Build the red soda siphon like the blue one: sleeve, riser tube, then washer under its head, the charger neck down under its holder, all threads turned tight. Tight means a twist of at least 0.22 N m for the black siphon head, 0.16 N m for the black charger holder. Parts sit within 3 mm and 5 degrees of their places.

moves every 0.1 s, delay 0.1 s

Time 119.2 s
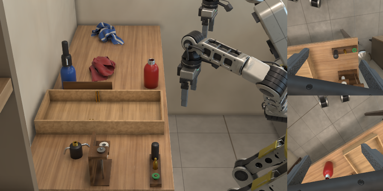C532 R575673651500600500462500407110e640641671 L544690552500600500462500407110e603652513

hold
R500498500 L500498500
R500494500e500494500 L500494500e500494500
R500488500e500487500 L500488500e500487500
R500482500e500481500 L500482500e500482500
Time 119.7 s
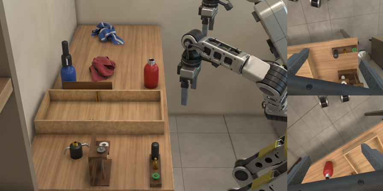C532 R575670651500600500462500407110e640638671 L544687552500600500462500407110e603649513

R500478500e499480500 L500478500e500479501
R500475500e498480499 L500475500e500478502
R500477500e499480499 L500477500e500479501
R500478500e499480499 L500478500e500479500
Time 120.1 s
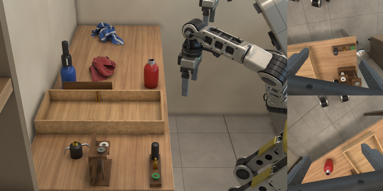C532 R575659651500600500462500407110e640629670 L544677552500600500462500407110e603640514

R500480500e500479500 L500480500e500480500
R500481500e500479500 L500480500e500480500
R500480500e500480500 L500480500e500480500
R500480500e500480500 L500481500e500480500
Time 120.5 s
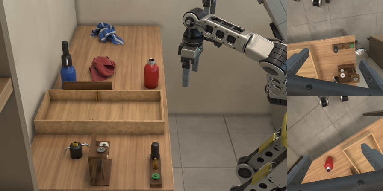C532 R575651651500600500462500407110e640620670 L544668552500600500462500407110e603631514

R500480500e500480500 L500481500e500480500
R500480500e500480500 L500480500e500480500
R500480500e500480500 L500479500e500480500
R500481500e500480500 L500481500e500480499
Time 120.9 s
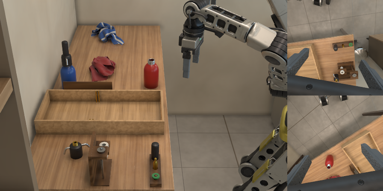C532 R575642651500600500462500407110e640612670 L544659552500600500462500407110e603623514

R500481500e500480500 L500481500e500480499
R500480500e500480500 L500480500e500480500
R500480500e500480500 L500480500e500480500
R500482500e500480501 L500482500e500480499
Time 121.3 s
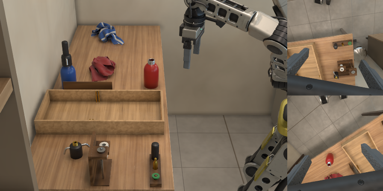C532 R575633651500600500462500407110e640603670 L544651552500600500462500407110e603614514

R500486500e502479502 L500486500e500482498
R500492500e502485502 L500491500e500488498
R500497500
hold
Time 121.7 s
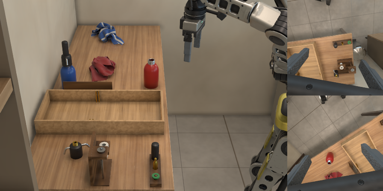C532 R575629651500600500462500407110e641597671 L544647552500600500462500407110e603609513

hold
hold
hold
B503500507
B510500521
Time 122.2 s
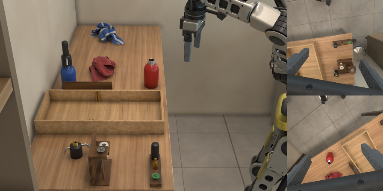C532 R575629651500600500462500407110e640597671 L544647551500600500462500407110e603609513

B517501538
R497500499 L498501499 B524501552
L499501498 B529501562
B531502567
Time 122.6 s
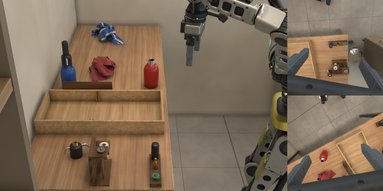C532 R562629642500600500474500403110e621597670 L544647540500600500474500403110e608609508

B531502567
R500500499 B528502562
B523501552
B517501539
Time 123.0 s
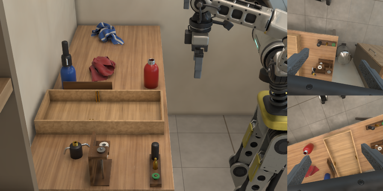C532 R543629626500600500493500400110e597597664 L546647521500600500493500400110e615609503

B510500522
hold
R501500502 L500499502
hold
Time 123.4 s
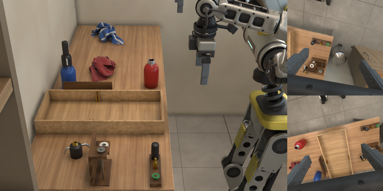C532 R539629620500600500499500400110e593597663 L547647516500600500499500400110e616609502

hold
hold
hold
hold
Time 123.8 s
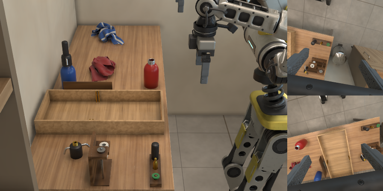C532 R539629620500600500499500400110e593597663 L547647517500600500499500400110e616609502

R499507495498499498500e493504504
R498516488494497495500e484509509
R497527479489495491500e473517514
R498536470484494488500
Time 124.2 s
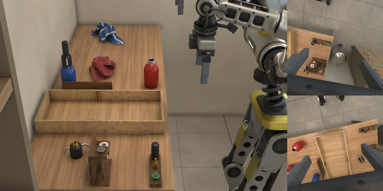C532 R538634617505600494502494400110e586601666 L547647517500600500499500400110e616609502

R501543461478494484500
R505544455472495481500
R507539455469497478500
R508531458467500477500e467542517
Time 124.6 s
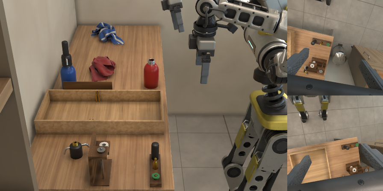C532 R539652600530587462504459409110e571615673 L547647517500600500499500400110e616609502

R507521463467504476500e473544520
R504511469467508475500e476549523
R496504480468512475500e481552528
R488499491469515475500e487553530
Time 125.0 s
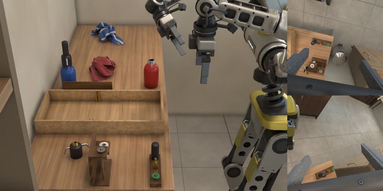C532 R541660585550544425477424439110e560636682 L547647517500600500499500400110e616609502

R480497503471518474500e495553534
R473498513474521473500e501554535
R467502525476523473500e509554538
R462507534479524474500e515550536
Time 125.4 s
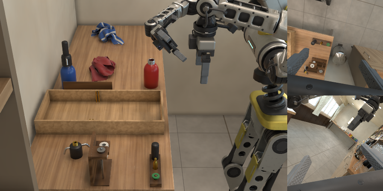C532 R532659588531491405435425486110e561659697 L547647517500600500499500400110e616609502

R460514542482524475500e523553536
R461521549484525476500e531559534
R464527555487525476500e539560531
R468532558490524477500e544555526
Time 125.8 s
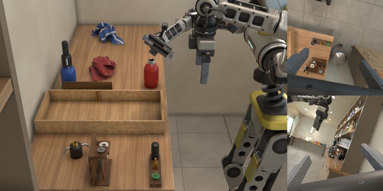C532 R515666607486462409416456531110e574683712 L547647517500600500499500400110e616609502

R474536559492523479500e547548521
R479539561494522480500e550543516
R485541562496522480500e552538512
R490541563497522481500e553532508
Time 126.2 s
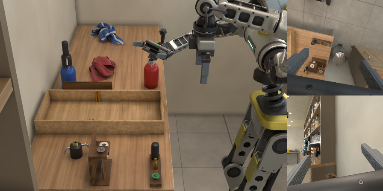C532 R505682633445464425423487562110e595701719 L547647517500600500499500400110e616609502

R496541563498521482500e553527504
R501542563500521482500e552521502
R507541564501521482500e552515502
R513539564502521482500
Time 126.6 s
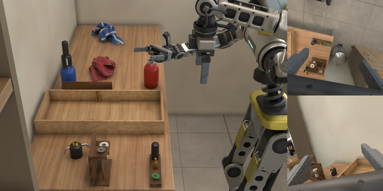C532 R504700661417482447445506584110e618710721 L547647517500600500499500400110e616609502

R518538563504520483500
R523536562505520483500
R527532560507520482500
R530528556508519482500e539493498
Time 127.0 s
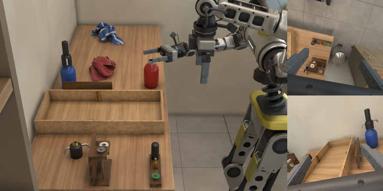C532 R513716688404509474475511596110e638709722 L547647517500600500499500400110e616609502

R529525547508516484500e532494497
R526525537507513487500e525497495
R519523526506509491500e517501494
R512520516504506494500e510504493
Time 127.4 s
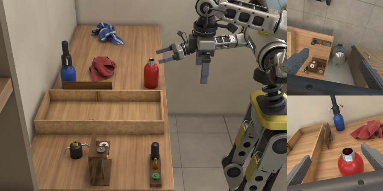C532 R525726707405532497498503600110e649706720 L547647517500600500499500400110e616609502

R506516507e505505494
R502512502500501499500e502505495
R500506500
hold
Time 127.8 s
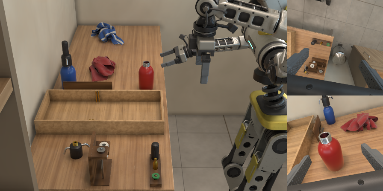C532 R528733710407536502502500600110e650708718 L547647517500600500499500400110e616609502

hold
R500501497
R500501493
R500501488
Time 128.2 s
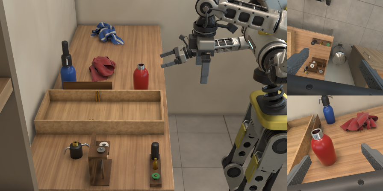C532 R528733709407536502502500600110e650709717 L547647517500600500499500400110e616609502

R499501484
R497503481
R494505481
R488507485e485510496
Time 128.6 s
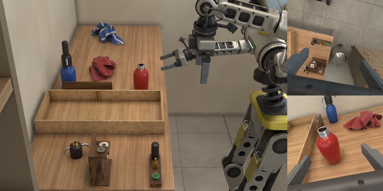C532 R527734701407536502502500600110e649715713 L547647517500600500499500400110e616609502

R482510490e480508499
R476512496e476509497
R472513499e473510495
R471513500e472509496
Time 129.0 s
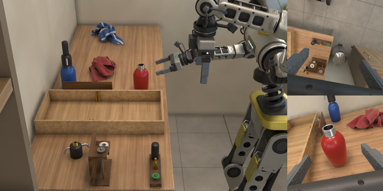C532 R518738698407536502502500600110e638719711 L547647517500600500499500400110e616609502

R472514500e473508495
R475513500e476507495
R479511500e479505495
R484509500e484504495
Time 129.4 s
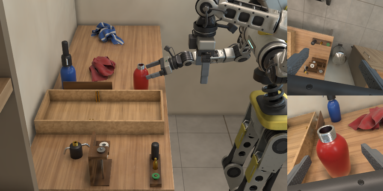C532 R506744698407536502502500600110e628722709 L547647517500600500499500400110e616609502

R488507500
R492506500
R495504500
hold
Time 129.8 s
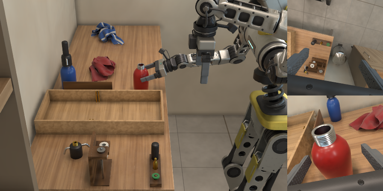C532 R501747698407536502502500600110e624723708 L547647517500600500499500400110e616609502

hold
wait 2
R499500499
R498500498
R497500497e496498503
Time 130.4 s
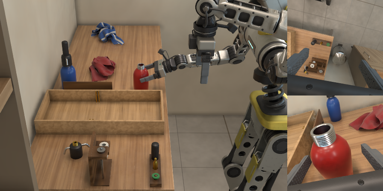C532 R501747698407536502502500600110e623723708 L547647517500600500499500400110e616609502

R497500497e495497504
R497500497
R498500497
hold
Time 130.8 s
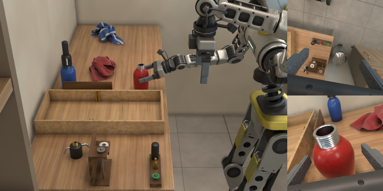C532 R500747696407536502502500600110e622723708 L547647517500600500499500400110e616609502

hold
R499500500500500500460
hold
R500500500
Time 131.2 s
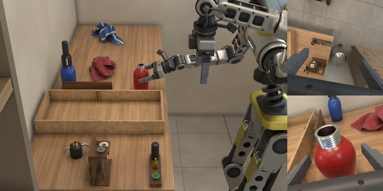C532 R499747696407536502502500600096e621723708 L547647517500600500499500400110e616609502

hold
hold
R501497500
R501491500
R500479500
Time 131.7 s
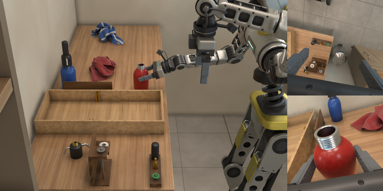C532 R499747696407536502502500600079e622722709 L547647517500600500499500400110e616609502

R499466500
R499454500e495485516
R500446500e492482517
R500447500e491481517
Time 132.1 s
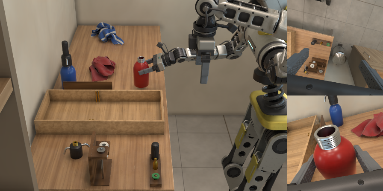C532 R499731696407536502502500600079e620716716 L547647517500600500499500400110e616609502

R500453500e490482514
R499466500
R500478500
R500489499
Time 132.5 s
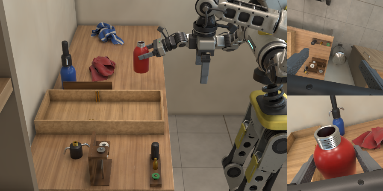C532 R499714696407536502502500600079e616710721 L547647517500600500499500400110e616609502

hold
R500499500
hold
hold
B508500498
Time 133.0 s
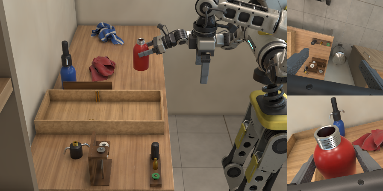C532 R499713696407536502502500600079e616709721 L547647517500600500499500400110e616609502

B522500494
B537500489
B548499486
B555499485
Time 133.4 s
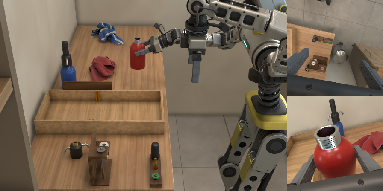C532 R490713700407536504504500600079e605709722 L534647519499600500496500400110e599609503

B558499484
B556499484
B549500486
B537500490
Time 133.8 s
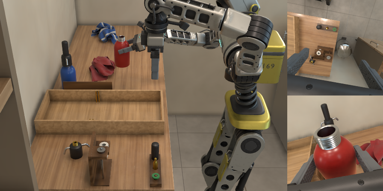C532 R470713708407536508509500600079e587709724 L505647525500600500492500400110e570609506

B523500494
hold
hold
hold
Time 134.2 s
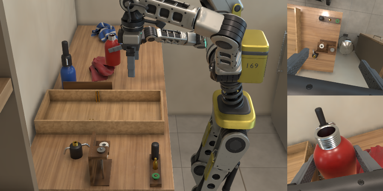C532 R463713710407536510510500599079e582709725 L495647527500600500490500400110e563609507

hold
hold
hold
hold
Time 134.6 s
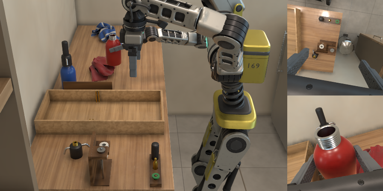C532 R464713710407536509510500599079e582709725 L496647527500600500490500400110e564609507

R502499493500498500500 L496500492499498503460
R503499484500496500500 L490501482498496507460
R506499472500494499500 L484502467496493512460
R509499461500492499500 L478503453494490517480
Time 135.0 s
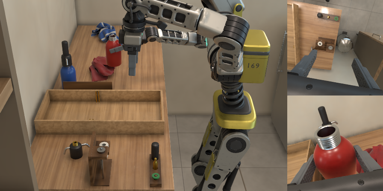C532 R465713706407537506506500600079e582709725 L493647522493600498494498400070e565611504

R511499451501489498500e496504496 L473503440491488522500
R512499445501487498500e493506494 L471502431489488525500
R512499442500486499500e491507493 L471500427488489526500
R513500441500486499500e489508491 L472499425486491526500
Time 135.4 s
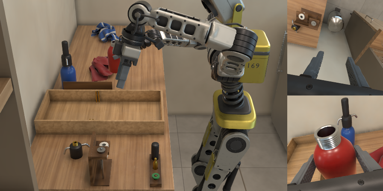C532 R469713684409540491490499599079e579712722 L481648496463591482514486402050e571619496

R513499441500486499500e487509489 L473499426483494527500
R513499442500485499500e485510487 L472500428481497528500e512531481
R513499442500486499500 L469501437478502528500
R514499442499486499500 L465502450475507528500
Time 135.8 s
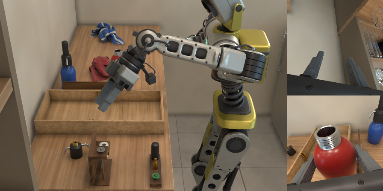C532 R474713659413541472469499595079e573716717 L469648465433562459530472409050e576632488

R514499442499486500500e478503488 L461505475473514526500
R514499442500486500500 L459509500472520523500
R514499443500486500500 L459513528473526518500
R514499443499486500500e475501482 L461518548475529514500
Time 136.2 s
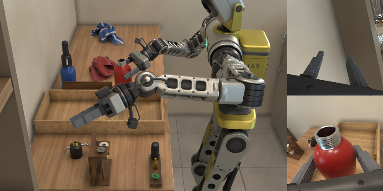C532 R480713633421542455450500587079e563719710 L452651458409517463523448418050e573650482

R514499443499486501500e475500481 L466520561477530510500
R514499444499486501500e474499480 L472521567479529506500
R512500452499488501500e476497483 L482520561483524503500
R510499461499490501500 L490518551487520502500
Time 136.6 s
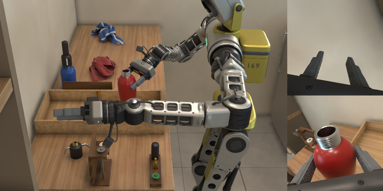C532 R485713609432541439433500574079e552718701 L439660484400499503499426433050e565663482

R510499465498491501500e483497485 L494517547488518502500
R510506462498491501500e483496485 L495522554487521501500
R510513458499490501500 L497528565484525499500
R510524460499490501500e489500482 L502533570482527498500
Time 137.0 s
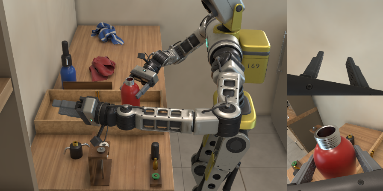C532 R489715592441538429424500564079e545717694 L436669507406500533483414452050e559669484

R510534465499491501500e495503485 L507536570481528498500
R508542473499493501500e501506487 L512539567480528497500
R506546479499495500500e503506489 L517542563479528496500
R505544485499496500500e505508490 L522546558476529495500
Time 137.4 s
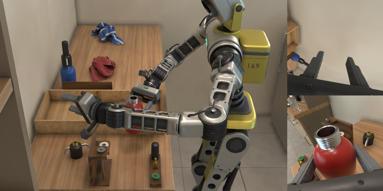C532 R493731577449537422416500555079e544719688 L440685537427518566467406490050e550673487

R504537490 L526550553473530494500
R502527495500499500500 L530554544469531492500
R501517498500499500500 L533557534465531492500
R501510500 L532556519461530492500
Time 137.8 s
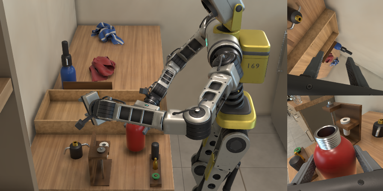C532 R494745573452536420414500552079e546722685 L452708558464555575466417544050e538675493

R501505500 L530553504456529492500
R500501500 L523545488455525493500
L516536477457521495500
L509526474464515497500
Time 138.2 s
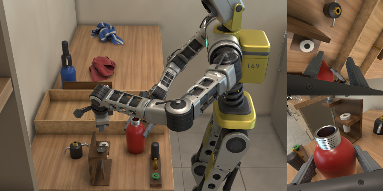C532 R494747573452536420414500551079e547723684 L463729558496594534488466593050e526672502

L504519478473510498500
L501514487484506499500
L500511494
L500506498
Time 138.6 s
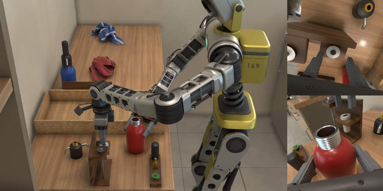C532 R494747573452536420414500551079e547723684 L465737550500600500502500600050e522672507

L500502500500500500500
hold
hold
L500502500e500498500
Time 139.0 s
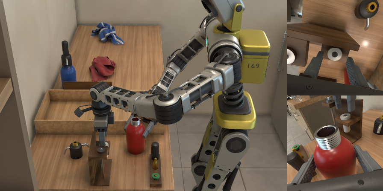C532 R494747573452536420414500551079e547723684 L465738550500600500502500600050e522672507

L500504500e500499500
L501507500e500500500
L501509500
L500510500
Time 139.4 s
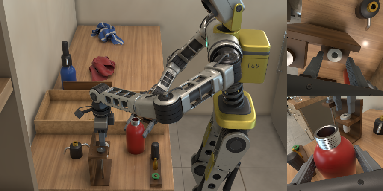C532 R494747573452536420414500551079e547723684 L465740550500600500502500600050e522672507

L501510500
L501508500
L500505500
hold
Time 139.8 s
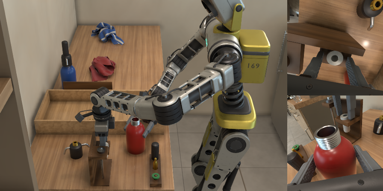C532 R494747573452536420414500551079e547723684 L465744550500600500502500600050e522674507

L500500500500500500481
hold
hold
hold
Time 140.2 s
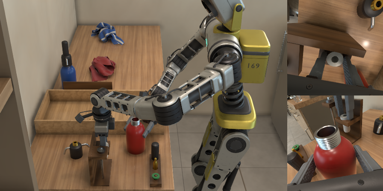C532 R494747573452536420414500551079e547723684 L465744550500600500502500600034e522674507

hold
L500496499
L500491499
L500482500
L500474501
